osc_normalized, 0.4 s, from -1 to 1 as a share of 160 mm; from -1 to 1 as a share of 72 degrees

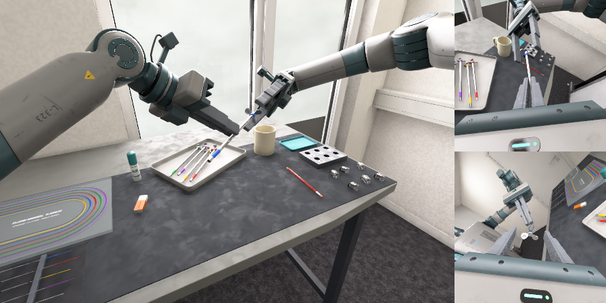R 621 -205 224, -38 91 -15, 50 7 -86, 76. L 584 -108 220, -2 -79 -61, -87 -29 41, 7. Camera 197 164 409, 74 -49 -46, -57 -82 -3

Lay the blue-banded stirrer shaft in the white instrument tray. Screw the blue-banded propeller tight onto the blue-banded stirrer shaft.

[0.090, -0.218, 0.037, 0.000, 0.000, 0.000, -0.18, 0.122, 0.070, -0.132, 0.019, -0.059, 0.025, 1.00]
